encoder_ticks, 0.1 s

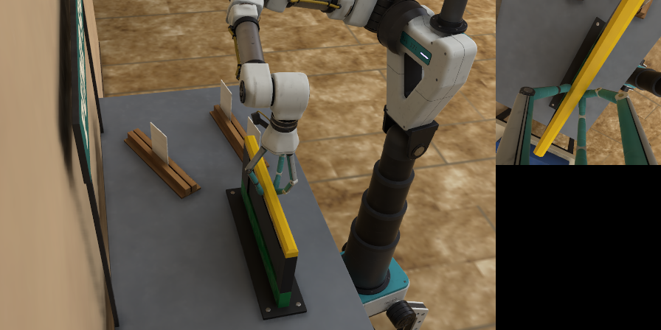R joints 106 12 -105 90 -78 79 85, 473 88 215, 5 -1 -100, -98 18 -6, 19, tips 0 -22 198, 4 12 195, -4 12 195. Torso joints 449. Base. Camera 956 919 1174, -33 -66 -68, -91 40 5
3250,2184,851,3069,1160,2942,3019,19,0,-22,198,4,12,195,-4,12,195,449,0,0,2048

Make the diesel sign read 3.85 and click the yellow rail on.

3238,2181,842,3064,1150,2933,3018,46,0,20,180,-30,-17,171,30,-17,171,449,0,0,2048
